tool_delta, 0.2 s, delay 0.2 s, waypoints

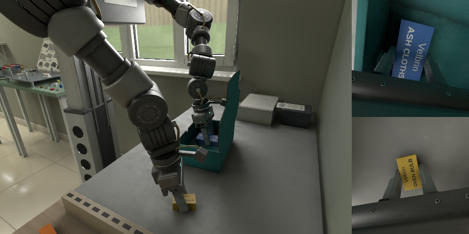R 6 405 410, 27 96 -1, -3 0 -100, 32. L 122 403 730, 24 97 -10, -39 0 -92, 53. Base. Camera 1224, -1 39 92, 100 3 0

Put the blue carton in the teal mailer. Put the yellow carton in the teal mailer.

R500499500500500500497 L501499501500500498510 B500500500
